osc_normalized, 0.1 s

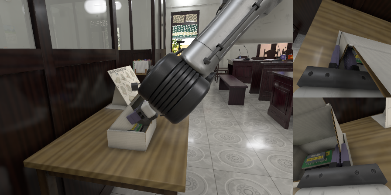R 426 -90 888, 98 -4 -17, -5 -100 -5, 2. L 441 124 913, 82 2 -57, 7 -100 6, 16. Base. Camera 225 758 1172, 23 -94 -26, -97 -23 -3

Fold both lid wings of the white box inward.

[0.000, 0.000, 0.000, 0.000, 0.000, 0.000, 0.93, -0.022, 0.000, 0.014, 0.000, 0.000, 0.000, 0.65, 0.000, 0.000, 0.000]
